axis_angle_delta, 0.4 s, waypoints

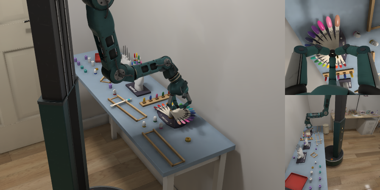R 391 201 865, 1 0 -100, -99 13 -1, 16, tips 0 -16 135, 14 8 136, -15 8 136. Base. Camera 444 -1397 1870, -12 85 -50, 99 13 -1

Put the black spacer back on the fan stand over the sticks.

position: -3.2 3.0 -1.4; rotation: 0.47 0.58 0.67 0.9; gripper: 0.2; thumb: 0.0 0.3 -0.2; index: -0.6 -0.3 -0.3; middle: 0.6 -0.4 -0.4
base: 0.0 0.0 0.0
